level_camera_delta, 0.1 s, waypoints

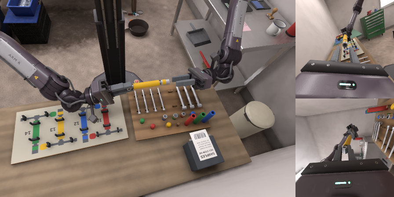R -12 510 323, 95 -20 23, 20 98 5, 17. L 172 515 366, -97 -1 -25, -22 48 85, 30. Base. Camera 1522, 10 87 48, 99 -11 0

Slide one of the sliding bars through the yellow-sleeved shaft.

R500499500499500504483 L503508499513489496492 B500500500
